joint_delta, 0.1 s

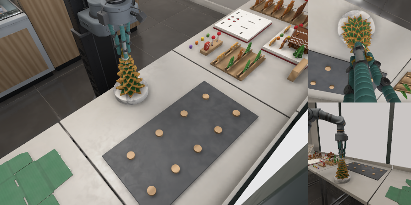R joints -10 48 12 94 -26 88 52, 472 -179 231, -1 -1 -100, -90 44 0, 26. Torso joints 728. Base. Camera 1045 -551 725, -48 43 -77, 70 72 -3

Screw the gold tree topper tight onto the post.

R500504498503508498503494 B500500500
